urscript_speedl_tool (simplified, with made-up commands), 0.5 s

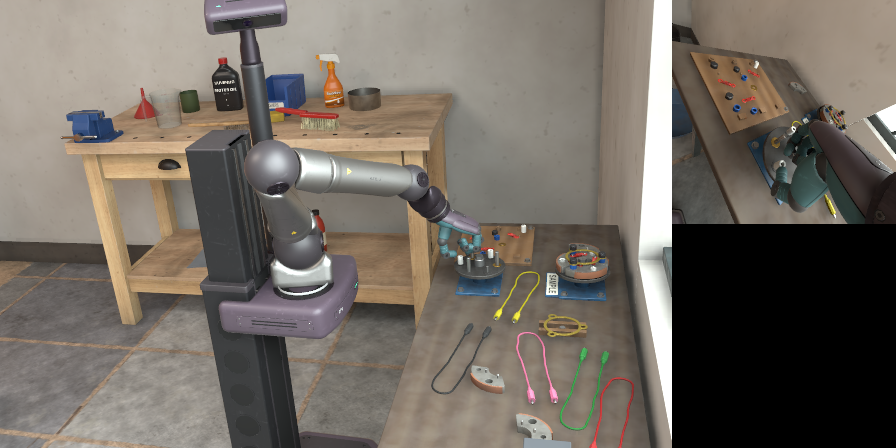R 207 767 1544, 0 100 0, 97 0 25, 8, tips 18 30 106, 18 64 108, 7 43 75, -10 41 66, -21 39 59. Base. Camera 829, -4 39 92, 99 10 0

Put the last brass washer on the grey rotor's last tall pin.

speedl(in_tool([0.022, 0.030, -0.100, -0.01, 0.00, 0.34]), a=5)
rq_move(217)
set_thumb([-0.002, -0.008, 0.000])
set_index([-0.001, 0.009, 0.000])
set_middle([0.000, 0.000, 0.000])
set_ring([0.000, 0.000, 0.000])
set_little([0.000, 0.000, 0.000])
set_base([0.000, 0.000, 0.000])
